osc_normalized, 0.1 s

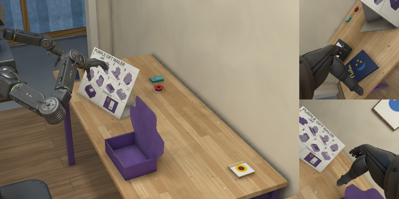R 500 -200 1127, 32 11 -94, 88 33 33, 81, tips 12 -10 103, 18 89 104, 3 89 105, -11 90 102, -23 85 87. L 486 468 881, 3 6 -100, -98 19 -2, 81, tips 12 24 96, 17 -100 99, 3 -103 97, -11 -103 95, -24 -98 78. Base. Camera -53 -2121 2118, 35 79 -50, 92 -40 0

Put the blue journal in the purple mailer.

[0.000, 0.000, 0.000, 0.000, 0.000, 0.000, -1.00, 0.000, 0.000, 0.000, 0.000, 0.000, 0.000, 0.000, 0.000, 0.000, 0.000, 0.000, 0.000, 0.000, 0.000, 0.000, -0.003, 0.002, -0.003, 0.006, 0.002, -0.002, -1.00, 0.000, 0.000, 0.000, 0.000, 0.000, 0.000, 0.000, 0.000, 0.000, 0.001, -0.006, -0.004, 0.000, 0.000, 0.000, 0.000, 0.000, 0.000]
